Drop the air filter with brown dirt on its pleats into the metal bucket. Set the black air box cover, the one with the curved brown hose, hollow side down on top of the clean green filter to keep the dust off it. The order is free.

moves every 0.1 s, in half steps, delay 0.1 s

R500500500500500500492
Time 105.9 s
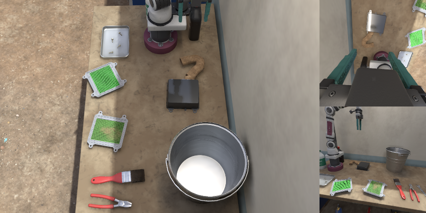C562 R531746468500600500400500499080

R501514502
R502534501
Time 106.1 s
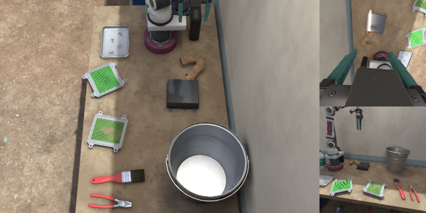C562 R531746468500600500400500499080

R503560503500502500500
R504582505500504500500
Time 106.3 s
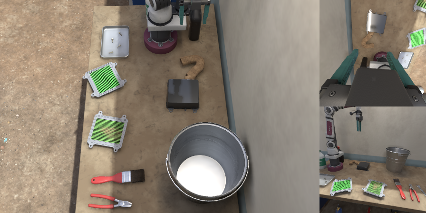C562 R532751468500600500400500499072

R504598505500504500500
R504604505500504500500
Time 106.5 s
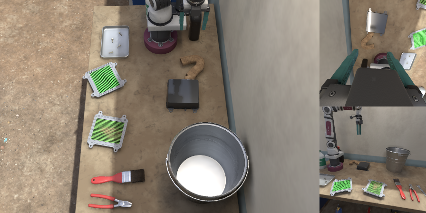C562 R532760469500600500400500501072

R506604507
R506604507499504498500
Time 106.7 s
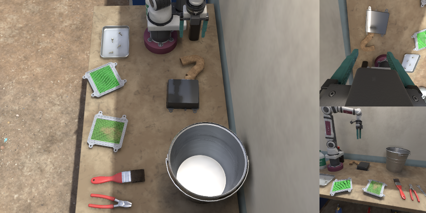C562 R533772469500600500400500502072

R504606505
R504606505498504501500
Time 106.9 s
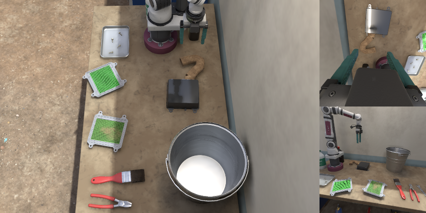C562 R533780470500600501400500503072

R505604505498504501500
R505604505
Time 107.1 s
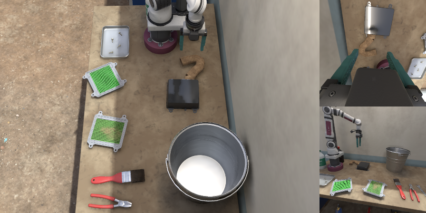C562 R534795470500600500400500505072

R504604505499502498500
R504606505499504498500
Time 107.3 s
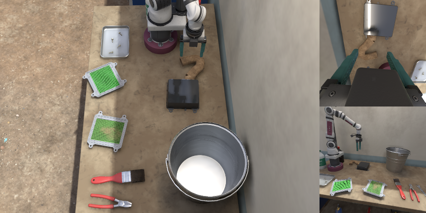C562 R534806471500600501400500506072

R505606505
R505604505498502501500
